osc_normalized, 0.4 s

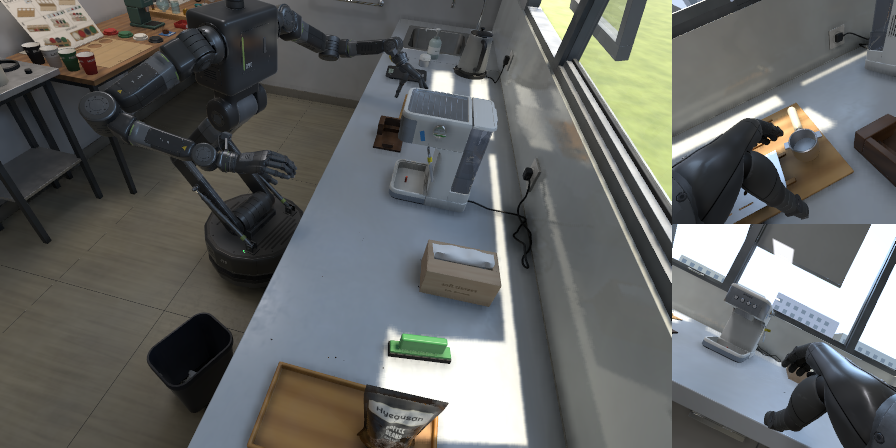R 421 -331 919, 59 43 -68, 68 18 71, 70, tips 15 4 125, 21 90 125, 4 89 125, -12 89 121, -27 90 109. L 527 481 898, 14 -28 -95, -98 -20 -9, 96, tips 15 12 123, 21 -106 124, 4 -107 126, -13 -106 122, -28 -104 102. Base. Camera 962 -1074 1583, -31 66 -68, 87 48 7

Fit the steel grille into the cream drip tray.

[0.000, 0.000, 0.000, 0.000, 0.000, 0.000, -0.46, 0.000, 0.000, 0.000, 0.000, 0.000, 0.000, 0.000, 0.000, 0.000, 0.000, 0.000, 0.000, 0.000, 0.000, 0.000, 0.005, 0.535, -0.119, 0.139, 0.046, -0.193, -1.00, 0.000, 0.000, 0.000, 0.000, 0.000, 0.000, 0.000, 0.000, 0.000, 0.000, 0.000, 0.000, 0.000, 0.000, 0.000, 0.000, 0.000, 0.000]
